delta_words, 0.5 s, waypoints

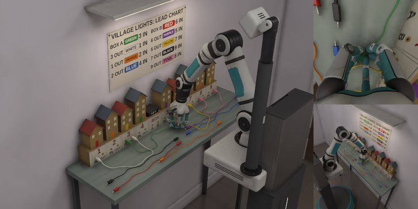R 119 1347 2098, -13 99 -4, -5 4 100, 18, tips 0 -16 146, 16 -6 147, 9 13 146, -11 16 148, -19 -7 148. Base. Camera 2229, 1 50 86, 100 -1 0

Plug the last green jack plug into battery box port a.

R up 28 tipaway 0 close 4t500501500i500500500m500499500r500492497l505507497 B500500500
